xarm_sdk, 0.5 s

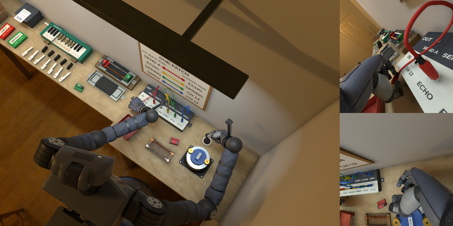R 563 -263 193, -18 78 -60, 71 -32 -63, 13, tips 17 27 106, 18 67 108, 6 43 74, -10 41 66, -21 39 60. L 558 188 19, 4 30 -95, -31 -90 -30, 7, tips 18 -31 107, 18 -62 108, 7 -43 74, -10 -40 66, -21 -39 59. Base. Camera 53 -301 1647, 32 17 -93, 51 -86 2
right.set_servo_cartesian([563.4, -263.0, 193.1, -133.5, -30.0, 38.1])
right.set_gripper_position(111)
right.move_thumb(17.5, 27.4, 106.0)
right.move_index(17.5, 66.7, 107.7)
right.move_middle(5.8, 43.2, 73.7)
right.move_ring(-9.7, 40.6, 66.5)
right.move_little(-21.4, 39.1, 59.8)
left.set_servo_cartesian([557.6, 188.2, 19.0, -162.8, 3.3, -18.2])
left.set_gripper_position(60)
left.move_thumb(17.6, -30.9, 106.7)
left.move_index(18.2, -62.2, 107.9)
left.move_middle(6.6, -43.1, 74.0)
left.move_ring(-10.3, -40.3, 65.8)
left.move_little(-21.5, -39.0, 59.1)
base.move(0.0, 0.0, 0.0)

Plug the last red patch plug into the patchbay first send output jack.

right.set_servo_cartesian([563.3, -263.0, 193.2, -133.5, -30.0, 38.1])
right.set_gripper_position(116)
right.move_thumb(17.7, 26.8, 106.6)
right.move_index(17.5, 66.4, 107.7)
right.move_middle(5.7, 43.3, 73.9)
right.move_little(-21.0, 39.1, 59.5)
left.set_servo_cartesian([557.5, 188.2, 19.1, -162.8, 3.3, -18.2])
left.set_gripper_position(5)
left.move_thumb(17.5, -36.0, 105.4)
left.move_index(18.7, -55.4, 106.8)
left.move_middle(6.6, -43.1, 74.1)
left.move_ring(-10.4, -40.3, 65.0)
left.move_little(-21.1, -39.1, 59.2)
